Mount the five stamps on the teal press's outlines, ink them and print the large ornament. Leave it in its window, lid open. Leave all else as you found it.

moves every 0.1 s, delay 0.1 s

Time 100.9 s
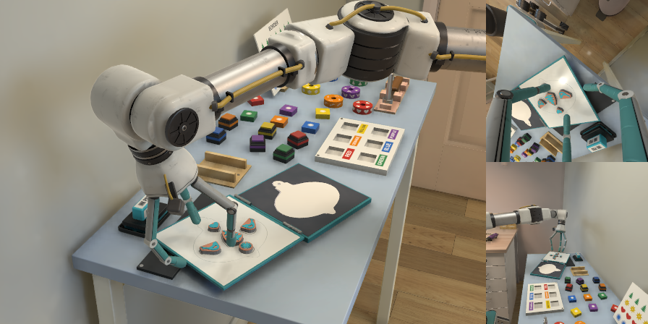C530 R483650448527593526406519530079t500454699i540523699m460523699e546578474

hold
R501503499
R501506500
R502512500
R503514502
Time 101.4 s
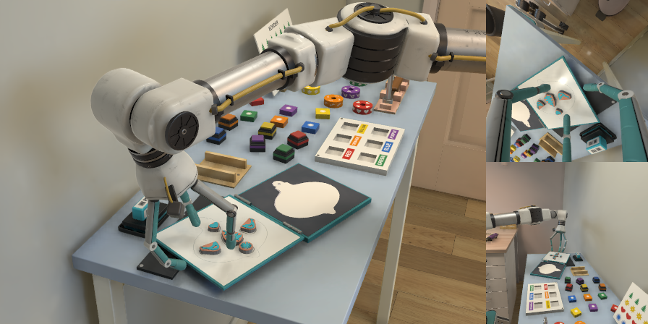C530 R483651448527593526406518530079t500454699i540523699m460523699e545578474

R505513503501500500500
R507510505
R507506504
R506502504t500502500i498499500m501500500
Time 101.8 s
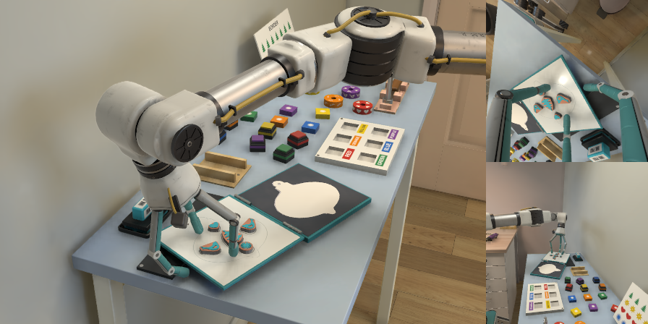C530 R484656450527593527406518530079t500454699i540523699m460523699e545581476

R504497502t500505500i494497500m506497500
R502494500t500509499i488494499m512493499
R501489499t500514498i483490497m518490497
R501485498t500501500i501501500m501500500
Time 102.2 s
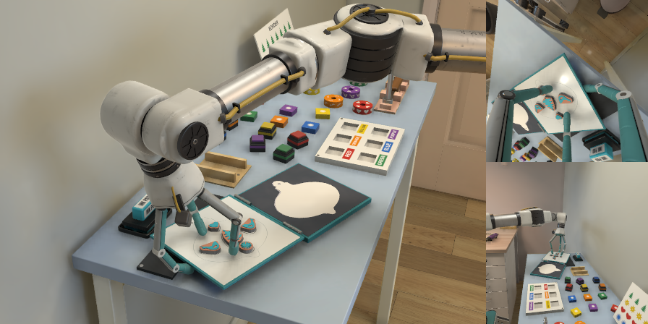C530 R485655451527593526406518530064t500461699i535520699m469518699e545580479

R501481499t500498501i500500501
R502478500t500500501i502501501m496502502
R501474500499501501500t500505500i493496500m507496500
R502472499t500510499i487493498m514491498e503483500
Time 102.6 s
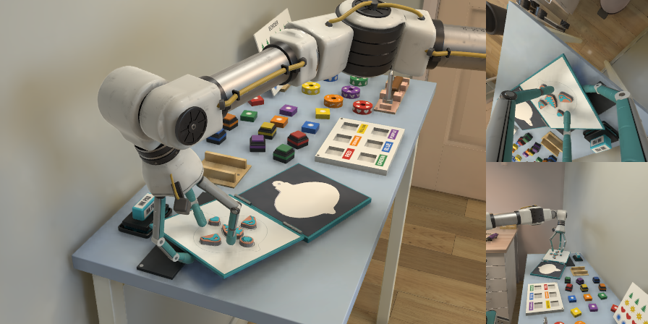C530 R485650450527593527406518530061t500464699i535520700m469518699e546578478

R503469501498500502500t500511497i483490496m517490495e504477506
R505466503498500503500t500507498i489494497m509494497e507470512
R509465507497500504500t500505499i490494498m507496498e508470523
R512464510495500505500t500499501i497499500m500500501e510465529
